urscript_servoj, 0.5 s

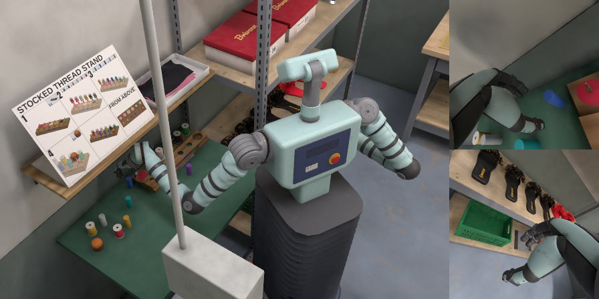R joints -38 30 -5 136 28 -62 34, 223 -299 9, 0 0 -100, 100 1 0, 55, tips 13 5 105, 18 73 105, 3 73 106. L joints 10 37 28 94 44 -99 61, 413 598 107, 0 -2 -100, -62 -78 1, 50, tips 13 -8 105, 18 -70 106, 4 -70 105. Torso joints 285. Base. Camera -938 770 1544, 64 -30 -71, -44 -90 -2
servoj([-0.6635, 0.5191, -0.0940, 2.3796, 0.4923, -1.0738, 0.5970]) # right
rq_move(80) # right
set_thumb([0.013, 0.005, 0.105]) # right
set_index([0.018, 0.073, 0.105]) # right
set_middle([0.003, 0.073, 0.106]) # right
servoj([0.1664, 0.6441, 0.4942, 1.6378, 0.7720, -1.7241, 1.0571]) # left
rq_move(97) # left
set_thumb([0.013, -0.008, 0.105]) # left
set_index([0.018, -0.070, 0.106]) # left
set_middle([0.004, -0.070, 0.105]) # left
set_torso([0.285])
set_base([0.000, 0.000, 0.0000])

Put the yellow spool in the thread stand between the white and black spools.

rq_move(79) # right
set_index([0.018, 0.074, 0.105]) # right
set_middle([0.003, 0.074, 0.106]) # right
servoj([0.0730, 0.7640, 0.6273, 1.4526, 0.7942, -1.5672, 0.9597]) # left
rq_move(95) # left
set_thumb([0.013, -0.007, 0.105]) # left
set_middle([0.004, -0.071, 0.105]) # left
set_base([0.000, 0.000, -0.0004])
